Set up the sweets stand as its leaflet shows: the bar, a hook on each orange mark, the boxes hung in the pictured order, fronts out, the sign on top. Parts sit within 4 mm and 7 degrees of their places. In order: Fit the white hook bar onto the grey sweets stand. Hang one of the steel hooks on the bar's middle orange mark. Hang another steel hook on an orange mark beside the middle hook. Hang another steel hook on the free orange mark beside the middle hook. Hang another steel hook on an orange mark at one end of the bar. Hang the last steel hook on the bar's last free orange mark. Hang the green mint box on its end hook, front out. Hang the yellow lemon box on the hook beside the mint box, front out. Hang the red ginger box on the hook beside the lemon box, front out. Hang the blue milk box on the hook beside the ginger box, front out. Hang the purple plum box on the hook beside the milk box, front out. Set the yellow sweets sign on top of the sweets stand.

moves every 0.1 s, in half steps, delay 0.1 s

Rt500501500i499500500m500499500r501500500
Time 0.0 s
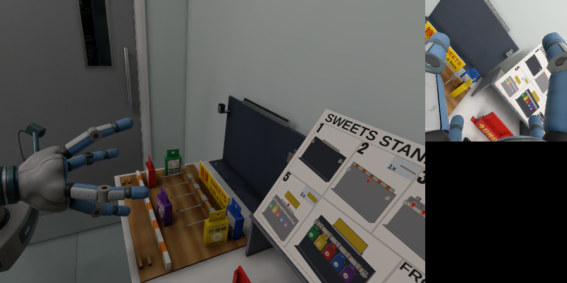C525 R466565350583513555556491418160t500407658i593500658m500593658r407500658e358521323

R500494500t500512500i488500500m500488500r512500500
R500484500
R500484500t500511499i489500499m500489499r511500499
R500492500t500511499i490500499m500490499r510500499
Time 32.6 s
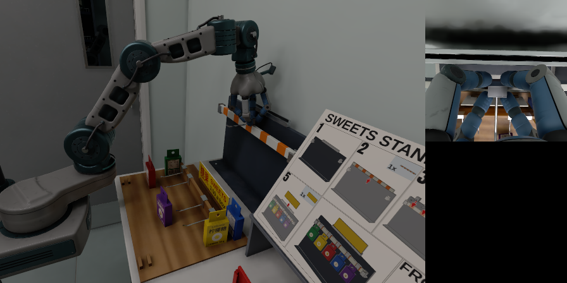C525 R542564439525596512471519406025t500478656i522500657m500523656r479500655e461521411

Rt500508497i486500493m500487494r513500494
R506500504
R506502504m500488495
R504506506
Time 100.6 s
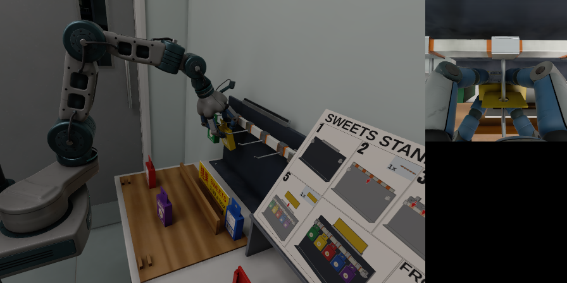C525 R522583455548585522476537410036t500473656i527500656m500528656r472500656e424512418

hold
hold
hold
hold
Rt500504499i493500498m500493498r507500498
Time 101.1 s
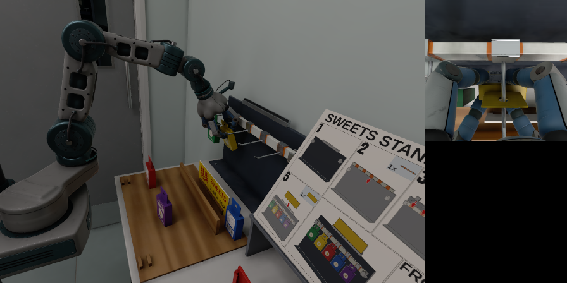C525 R522583455549584522476537410038t500472656i528500656m500529656r471500657e424512418

Rt500501499i498500499m500498499r503500499
Rt500499500i501500500m500501500r499500500
Rt500498500i502500500m500502500r498500500
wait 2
Rt500494500i506500500m500506500r494500500
Rt500492500i508500500m500509500r491500500
Rt500493501m500508501r493500501
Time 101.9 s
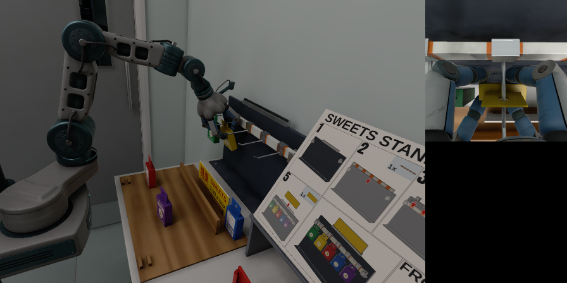C525 R522583455549584522476537410050t500465657i534500657m500535657r466500657e424512418

Ri504500501m500504501
hold
hold
hold
R496500498t500499500i501500500m500501500r499500500
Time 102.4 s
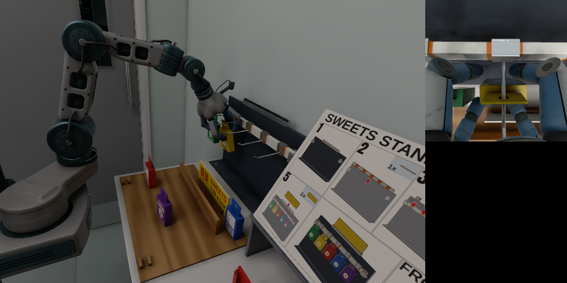C525 R522583455549584522476537410058t500462658i538500657m500539657r462500657e424512418

R492498497
R490498495t500499500
R490496495i501500500
R492494495
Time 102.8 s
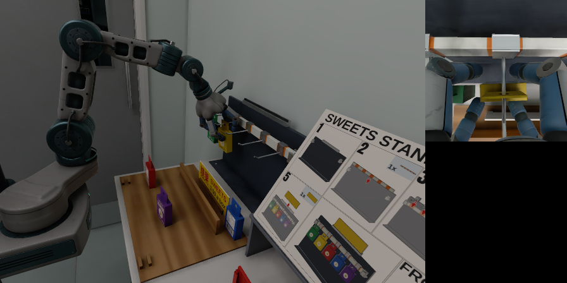C525 R521583455549584522476538410060t500461658i539500658m500540658r461500658e422512417

R492490497
R492484497
R494476496
R496464498
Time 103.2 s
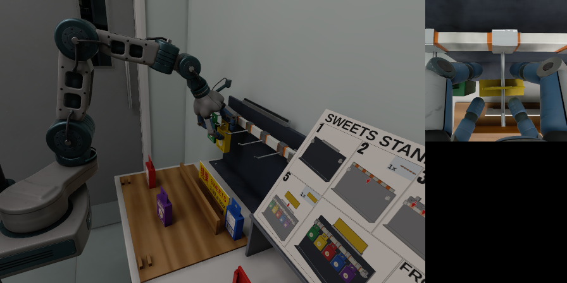C525 R519580454549584522476538410060t500461658i539500658m500540658r461500658e420511417

R498456498
R498454498
R500460498
R500476500
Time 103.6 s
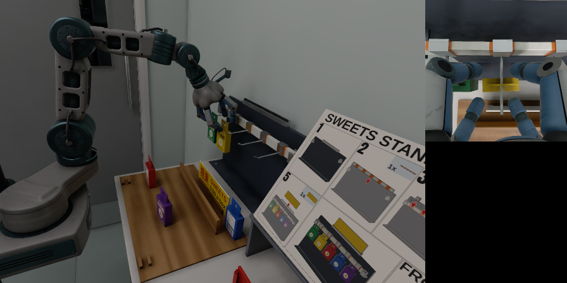C525 R518571453549584522476537410060t500461658i539500658m500540658r461500658e418511416

R500492500
hold
hold
R479506494498500504500t500499500i501500500m500501500r499500500
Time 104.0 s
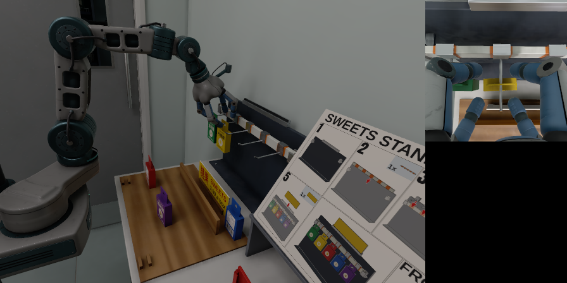C525 R518569453549584522476537410060t500461658i539500658m500540658r461500658e418511416

R457510485497500508500
R432514477497502510500
R420520472495502512500r499500500
R412522471493500515500
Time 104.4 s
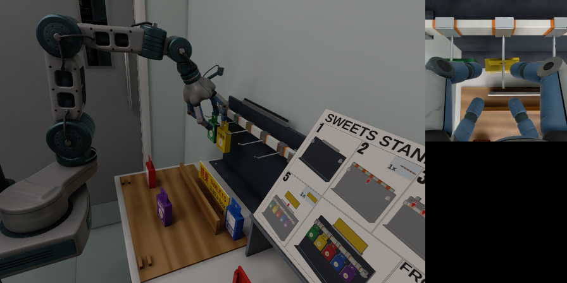C525 R505572449544588520473534410062t500460658i540500658m500540658r460500658e409510414

R407524469493500517500
R405526469491502519500
R406528471492502521500
R408532473490502523500
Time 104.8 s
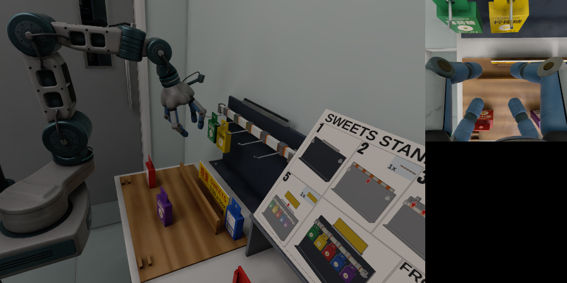C525 R485578443533593515469526408062t500460658i540500658m500541658r459500658e395510411

R410536475490502525500
R412542478488500529500
R416546482486500531500
R429550491484502533500
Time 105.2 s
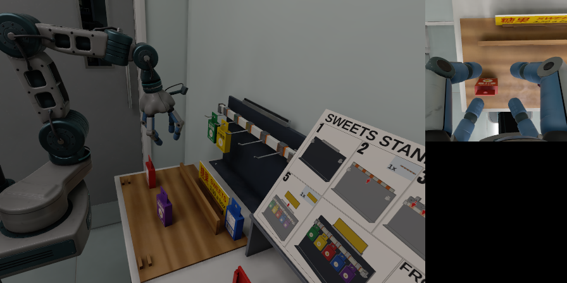C525 R466587438514599507465512407062t500460658i540500658m500541658r459500658e389511409

R444552500484502533500
R464548507484502533500
R479544512486500529500
R493536513490500523500
